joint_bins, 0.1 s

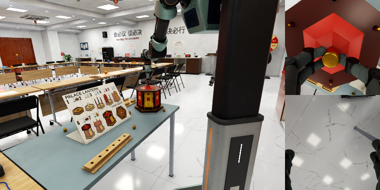R joints 6 15 94 15 -100 -89, 453 -320 968, 0 0 -100, 0 100 0, 126, tips 0 -75 146, 12 74 147, -12 74 147. L joints 37 -1 55 0 -88 -13, 615 223 982, 5 -1 -100, -97 23 -5, 18, tips 0 17 143, 12 -18 145, -12 -18 146. Torso joints 932. Base. Camera -665 488 1249, 95 -16 -28, -17 -98 -3

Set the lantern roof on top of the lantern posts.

128 128 128 128 128 128 255 128 128 128 128 128 128 128 128 128 128 128 128 128 128 128 8 128 138 135 128 120 133 128 120 133 128 128 128 128
